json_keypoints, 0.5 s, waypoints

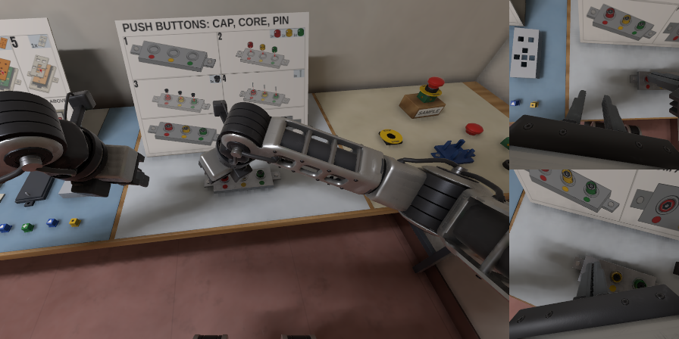R 454 69 35, 36 27 -89, 60 -80 0, 2. L 383 226 98, 41 -3 -91, -8 -100 0, 31. Base. Head 0 50. Camera 117 0 445, 64 0 -77, 0 -100 0
{"right": {"points": [411.3, 36.9, 142.4, 447.7, 78.1, 35.2, 460.9, 60.7, 35.3]}, "left": {"points": [334.5, 229.5, 207.8, 381.4, 200.2, 98.3, 385.4, 250.9, 98.2]}, "base": [0.0, 0.0, 0.000], "head": [0.000, 0.872]}

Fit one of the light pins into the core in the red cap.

{"right": {"points": [411.6, 36.8, 142.6, 444.0, 82.9, 35.2, 465.0, 55.2, 35.2]}, "left": {"points": [334.6, 229.4, 208.1, 381.5, 200.1, 98.6, 385.5, 250.8, 98.5]}, "head": [-0.005, 0.869]}
